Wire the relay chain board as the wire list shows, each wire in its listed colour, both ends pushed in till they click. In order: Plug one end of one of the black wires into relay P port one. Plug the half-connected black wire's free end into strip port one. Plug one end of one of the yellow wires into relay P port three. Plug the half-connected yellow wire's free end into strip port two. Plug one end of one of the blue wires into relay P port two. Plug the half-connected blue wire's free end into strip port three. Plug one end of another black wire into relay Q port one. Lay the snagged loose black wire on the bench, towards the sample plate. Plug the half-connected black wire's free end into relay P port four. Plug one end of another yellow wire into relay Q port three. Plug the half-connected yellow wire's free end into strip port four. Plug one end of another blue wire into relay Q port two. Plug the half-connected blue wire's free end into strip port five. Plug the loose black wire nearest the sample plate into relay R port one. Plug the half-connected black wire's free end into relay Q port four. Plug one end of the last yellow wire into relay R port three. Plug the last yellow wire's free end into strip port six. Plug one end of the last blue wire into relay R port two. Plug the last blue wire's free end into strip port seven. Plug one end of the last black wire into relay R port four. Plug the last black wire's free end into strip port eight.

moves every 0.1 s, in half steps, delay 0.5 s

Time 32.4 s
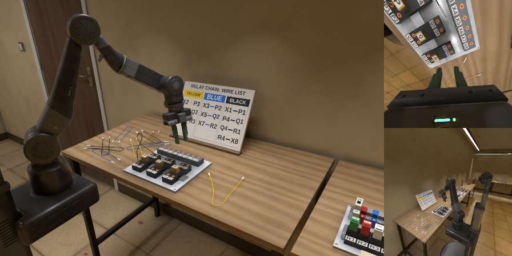C523 R480629520512598482584500554030e402515514

R510518531478472473500
R510518531481474474500
R513520532485478478500
R513522536490484483500
R511518528495490489500
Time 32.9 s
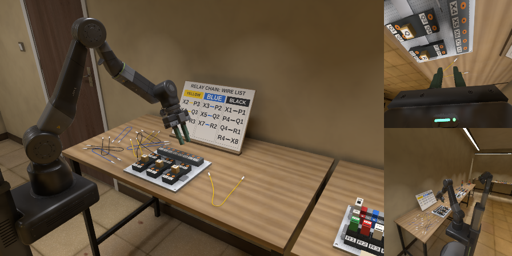C523 R484635530537586465568500573026e404520525

R504508514
hold
hold
hold
hold
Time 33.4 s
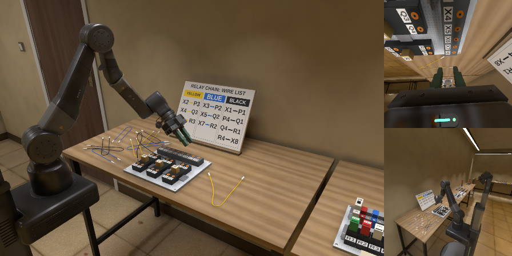C523 R487641539559571463553500585026e408526532

R499498498
R501496497
hold
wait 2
R499514474504504509496
R498528450509510520500
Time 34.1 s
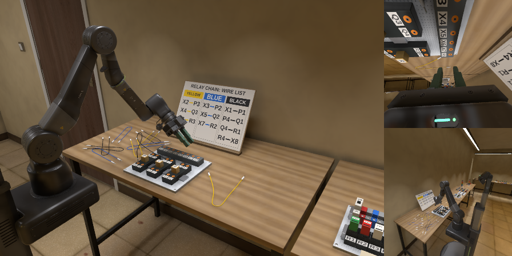C523 R488642540560571464552500585026e409526532

R500536434516514530500
R501538431521516534500
R500536436521514530500
R499530447515510522500
R496516469508506512500
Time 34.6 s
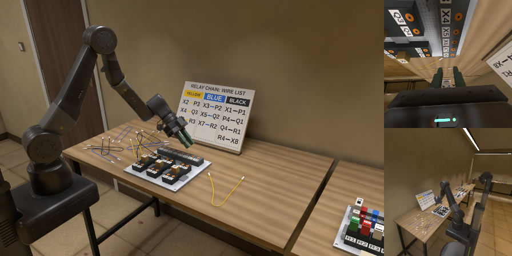C523 R488644534554576464555501584023e411526530

hold
hold
R498498501500500500500
R497498499
hold
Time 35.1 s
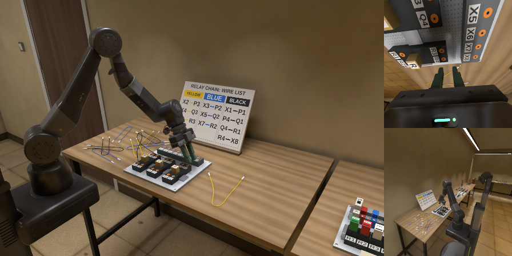C523 R489653519531591472563502578022e417527522

hold
hold
R504512494
R509526487
R510532484
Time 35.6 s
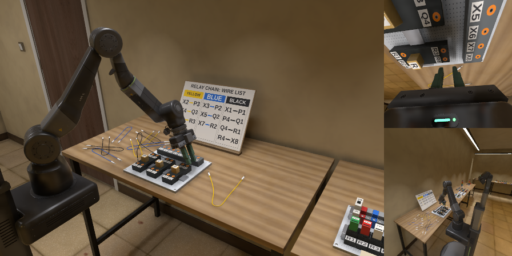C523 R488653519530591472563502577022e417527522

R511530486
R509530487
R508524489
R503514492
hold
hold
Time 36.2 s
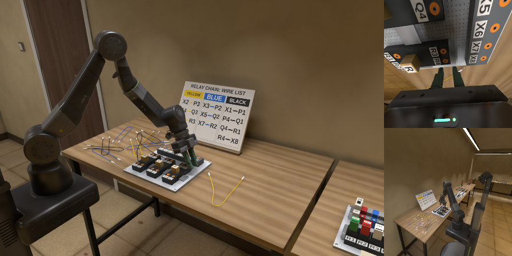C523 R491660517530591472563503577022e422531522

R499500498500500500478
hold
hold
hold
hold
R497492499
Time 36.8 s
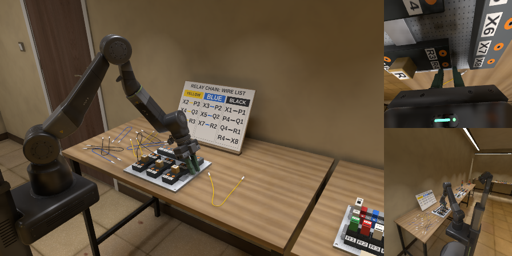C523 R492663515530591473563502578022e425534522

R497486499
R497486499
hold
hold
hold
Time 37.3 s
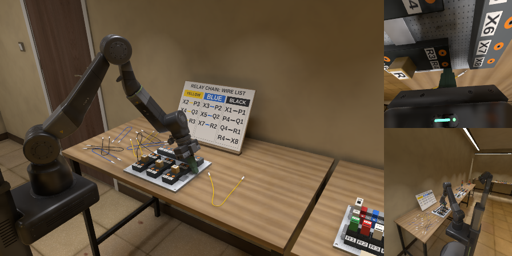C523 R492663515530591473563502577000e425533521

hold
hold
R496498502
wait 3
R492472502
R486446509499498498524
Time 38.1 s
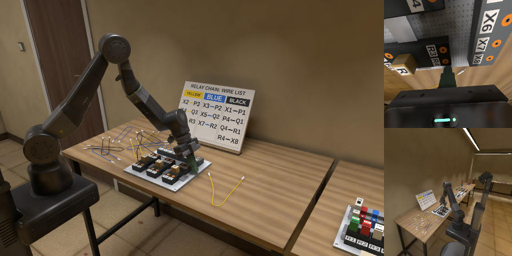C523 R492661515530591472563502577000e424533521

R474422524495494498500
R459418539490488498500
R441434563488482494500
R425460580488478493500
R415488587485476492500
R414508585487476491500
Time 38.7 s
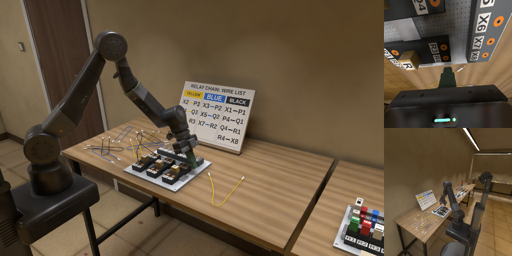C523 R490654517531591472562503578000e417526521

R420522573490480494500
R429530560491484495500
R442532545494490496500
R455526532497494499500
R475514516
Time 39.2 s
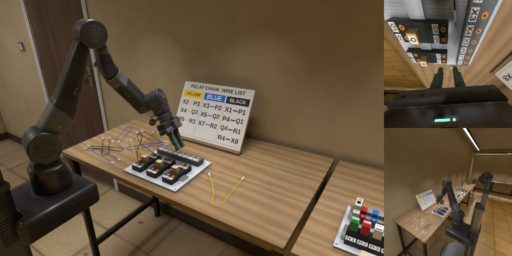C523 R472643536542585468547509588024e399519530

R491504504500500500500
hold
hold
hold
R499498498
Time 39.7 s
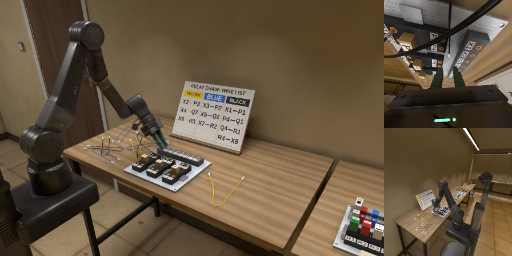C523 R457649550549581468537514592024e395522540

R501498497
hold
hold
R499498498
hold
hold
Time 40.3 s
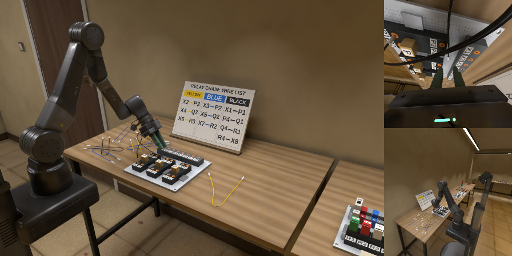C523 R457650550549581468538514592024e395523540

R503504496500502500489
R507510492499502498500
R511516490499504498500
R511520490499504498500
R509522491499504498500
R507526492499504498500
R505526496
R503524496
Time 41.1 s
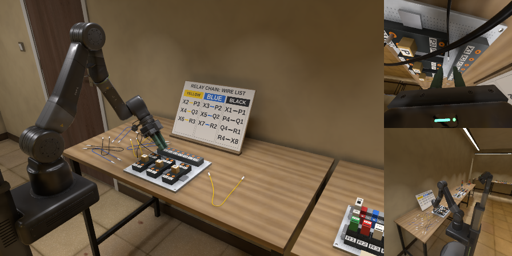C523 R458651549549581467539514591021e397524541

R501520497
R499518498
R497512499
R499508498
hold
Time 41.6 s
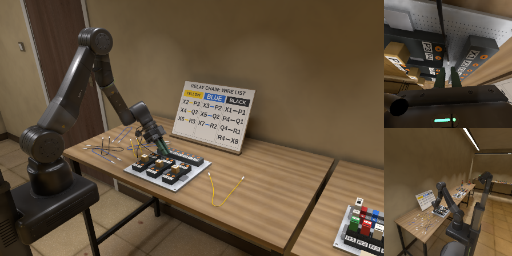C523 R460658547549580465542514590013e403529545

hold
hold
R497498499500500500487
hold
hold
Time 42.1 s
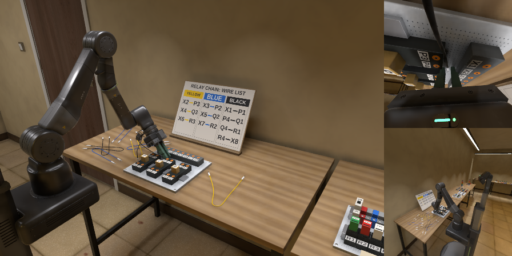C523 R461662547549580465542514590013e405532546

hold
hold
hold
R499496498
R499488498
R499476498
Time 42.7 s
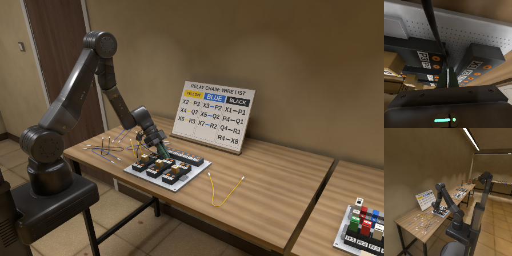C523 R461662547549580465542514590005e405532546

R497466499
R497470499
hold
R500496500
hold
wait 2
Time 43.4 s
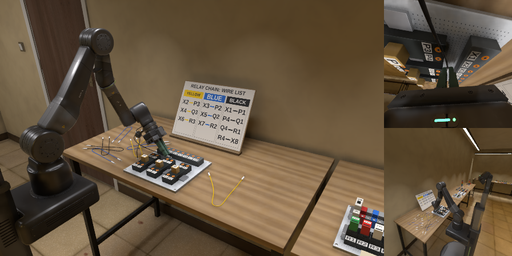C523 R460656547549580465542514590005e401528543

R499476503503502501500
R498454505505504506500
R496450506512506516500
R499462507517510527500
R499470507523512534500
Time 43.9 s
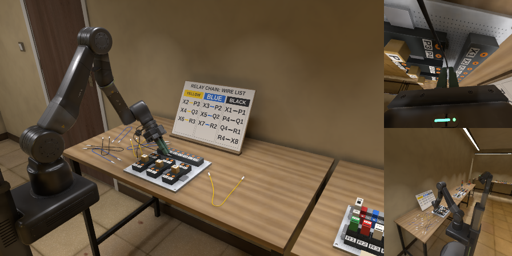C523 R461656547549580465542514590005e401527543

R497472508524514537500
R494472512527516538500
R494474516530516541500
R492476520534518544500
R491480524537520545500
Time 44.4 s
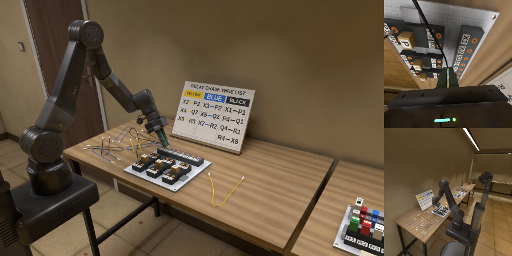C523 R461646549531591473546510588005e396520534

R490486531538520544500
R488492535540520543500
R487502537540520543500
R488512539541520540500
R487528537537520536500
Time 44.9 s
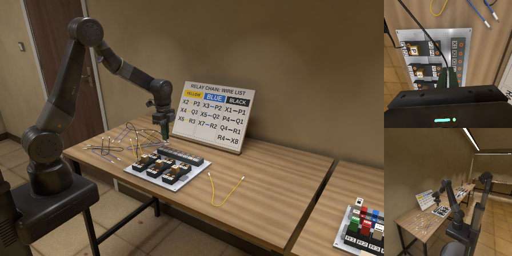C523 R459639554491600500557505582005e401519526

R486542535531518527500
R489548523517510516500
R494546510505504506500
R496528502
hold
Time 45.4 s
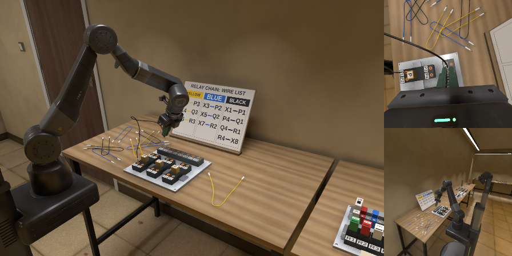C523 R457641565460583539570500571005e416526523

hold
hold
hold
hold
R496498500
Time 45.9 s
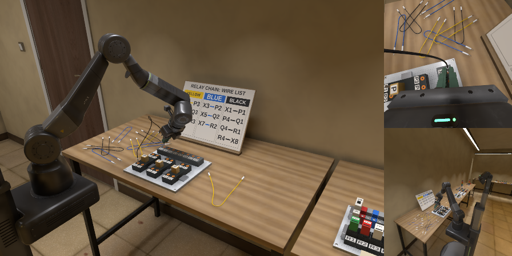C523 R456650568456577547573500568005e423533524

hold
hold
R498500501
hold
hold
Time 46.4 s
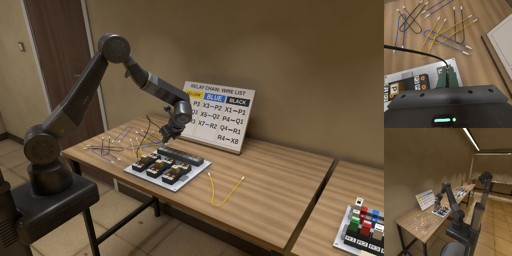C523 R456650568456577547573500568005e423533524

R496500497
R496504497
R496506497
R497508499
R497508499
R498508501
R497506499
